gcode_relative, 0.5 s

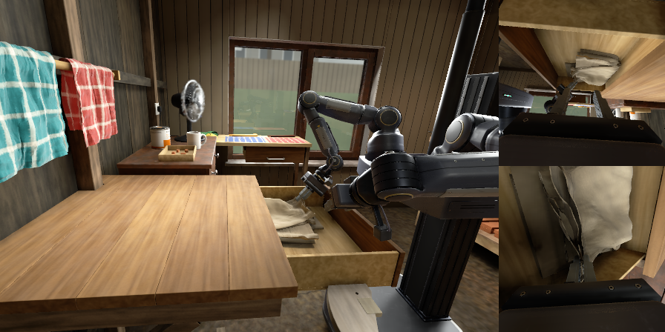R 427 -150 723, 63 -1 -78, 78 -1 63, 5. L 463 250 887, 0 -77 -64, 100 0 1, 45. Base. Camera 761 783 1156, -10 -95 -28, -99 10 4

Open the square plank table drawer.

T1 G91 G1 X-15.3 Y-7.0 Z-6.0 A0.2 B5.4 C0.0 S0.2
